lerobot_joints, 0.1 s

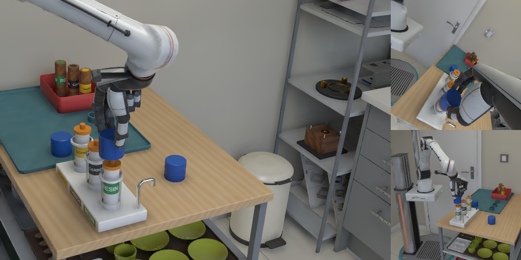R joints 52 30 82 -7 111 -166, 453 -344 233, -1 0 -100, 30 95 0, 49, tips 22 32 176, 34 104 178, 8 102 177, -14 61 79, -31 59 72. Torso joints 556. Base. Camera -385 -1318 915, 67 58 -46, 68 -73 8
{"j1.pos": 51.8, "j2.pos": 30.0, "j3.pos": 82.0, "j4.pos": -6.5, "j5.pos": 110.8, "j6.pos": -166.0, "grip.pos": 36, "thumb_x.pos": 21.5, "thumb_y.pos": 32.1, "thumb_z.pos": 176.2, "index_x.pos": 33.8, "index_y.pos": 103.8, "index_z.pos": 177.9, "middle_x.pos": 8.3, "middle_y.pos": 101.9, "middle_z.pos": 177.0, "ring_x.pos": -14.1, "ring_y.pos": 61.1, "ring_z.pos": 79.3, "little_x.pos": -31.0, "little_y.pos": 59.1, "little_z.pos": 71.9, "t1.pos": 555.6, "forward.pos": 0.0, "left.pos": 0.0, "turn_left.pos": 0.0}

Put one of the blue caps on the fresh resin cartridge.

{"j1.pos": 51.8, "j2.pos": 30.2, "j3.pos": 82.3, "j4.pos": -6.2, "j5.pos": 110.1, "j6.pos": -165.9, "grip.pos": 25, "thumb_x.pos": 24.4, "thumb_y.pos": 65.8, "thumb_z.pos": 166.7, "index_x.pos": 31.9, "index_y.pos": 84.7, "index_z.pos": 173.5, "middle_x.pos": 8.6, "middle_y.pos": 87.1, "middle_z.pos": 172.0, "ring_x.pos": -14.5, "ring_y.pos": 60.8, "ring_z.pos": 79.3, "little_x.pos": -30.3, "little_y.pos": 58.8, "little_z.pos": 72.4, "t1.pos": 555.4, "forward.pos": 0.1, "left.pos": 0.0, "turn_left.pos": 0.0}
